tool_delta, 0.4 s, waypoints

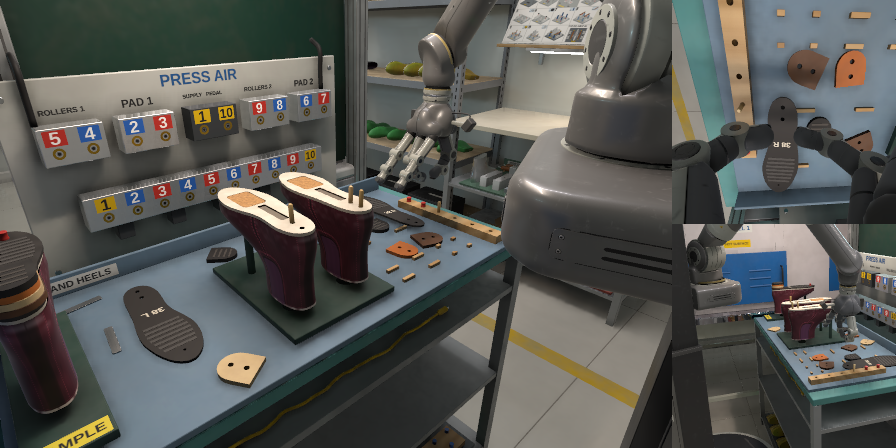R 209 337 964, -5 100 -5, -79 -7 -61, 20, tips 0 -23 158, 30 125 157, 0 20 160, -30 124 157. Base. Camera 479, -1 42 91, 100 2 0

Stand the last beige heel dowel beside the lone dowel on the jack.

R486432559500499496501t500500500i500500500m500501500r500500501 B500500500
